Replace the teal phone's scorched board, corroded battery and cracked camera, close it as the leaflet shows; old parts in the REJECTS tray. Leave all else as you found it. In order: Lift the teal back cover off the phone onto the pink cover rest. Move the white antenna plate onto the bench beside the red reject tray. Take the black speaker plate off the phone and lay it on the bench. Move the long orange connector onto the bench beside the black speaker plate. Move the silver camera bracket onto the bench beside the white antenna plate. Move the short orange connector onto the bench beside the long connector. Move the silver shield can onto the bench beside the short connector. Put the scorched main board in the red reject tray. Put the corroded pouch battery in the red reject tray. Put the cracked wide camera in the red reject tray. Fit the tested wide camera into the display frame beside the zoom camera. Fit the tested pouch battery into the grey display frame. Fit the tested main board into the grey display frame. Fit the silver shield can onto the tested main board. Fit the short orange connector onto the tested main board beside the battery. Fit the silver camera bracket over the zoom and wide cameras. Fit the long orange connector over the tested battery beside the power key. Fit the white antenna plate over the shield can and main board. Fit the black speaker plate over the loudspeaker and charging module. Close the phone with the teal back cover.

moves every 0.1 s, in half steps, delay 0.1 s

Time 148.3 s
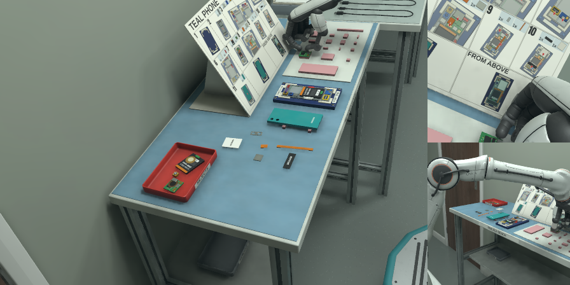C539 R550670570491598485414500551000t524552655i526582657m509562605r486557594l470556585e639602479

Rt500500499i500498499
Rt501503498i501496498m500500497r500501497l501500498
Rt501505497i501494496m500499495r500500496l501501496
Ri501495497r500500496
Rt501507497i501494497m500500495r500500496l501501496
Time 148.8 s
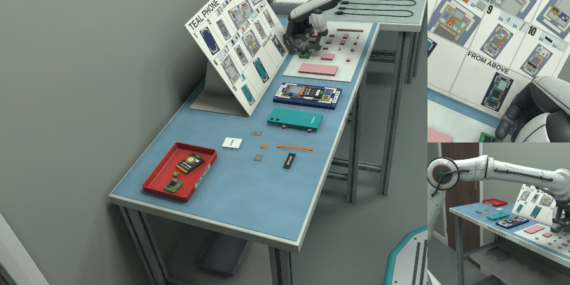C539 R550670570491598485414500551000t525552655i526581657m509561602r486557591l470556582e639602479

Rm500500495r500500496l501501497
Rr500500496l501501497
Rm500500496r500501496l500501497
Rm500500496r500501496l500500497
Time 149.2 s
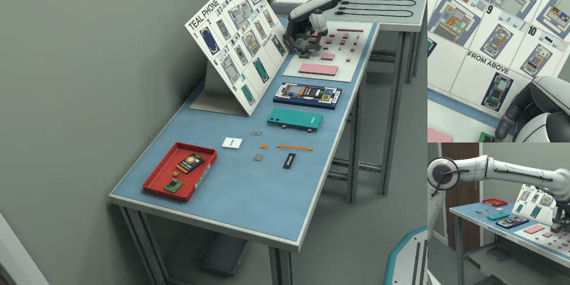C539 R550670570491598485414500551000t525552655i526581657m509561596r486557586l470557578e639602479

Rm500500496r499501496l500501497
Rm500501496r499501496l500501497
R501496497
R501486497m500502498r500502498l500501498
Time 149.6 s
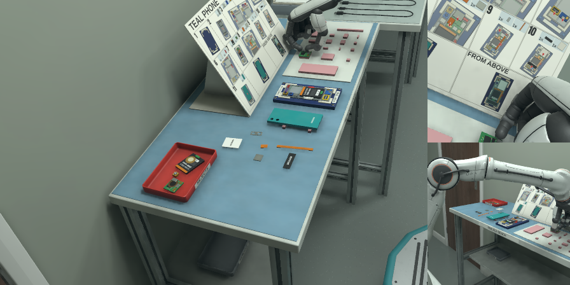C539 R550670570491598485414500551000t525552655i526581657m509562591r486558581l469559574e639602479

R500474496
R498458486
R493452470m500501499r499502499
R483464442
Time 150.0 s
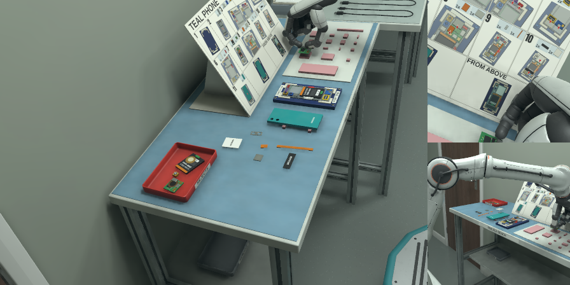C539 R549664568491598485414499551000t525552655i526581657m509563590r486560580l469560572e640601476

R476486417
R472496403499500498500
R471498401
R472498403
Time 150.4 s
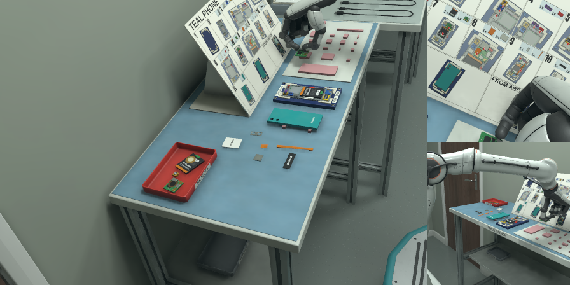C539 R544661551491598485414500551000t525552655i526581657m509564589r485561579l469560572e644597464

R472498403
R473498405
R475500408
R478508422
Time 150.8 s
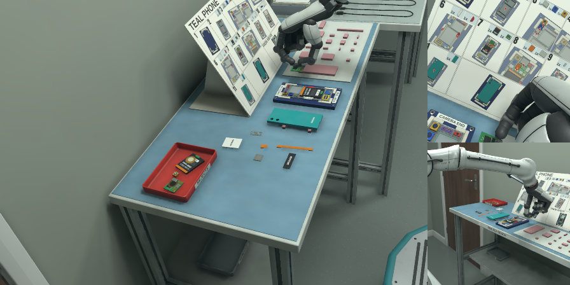C539 R537661529491599485414500551000t525552655i526581657m509564589r485561579l469560572e650595455

R483520442
R491526469
R500524489
R502514499
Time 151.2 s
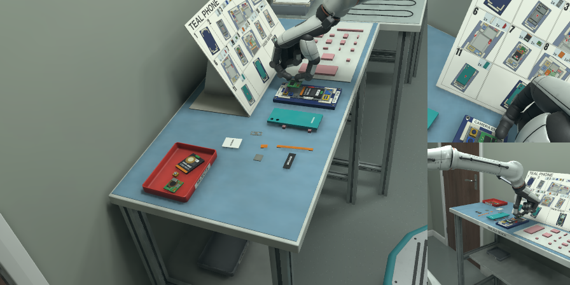C539 R534666519491599485414500551000t525552655i526581657m509564589r485561579l469560572e651594452

R503504501
hold
hold
hold
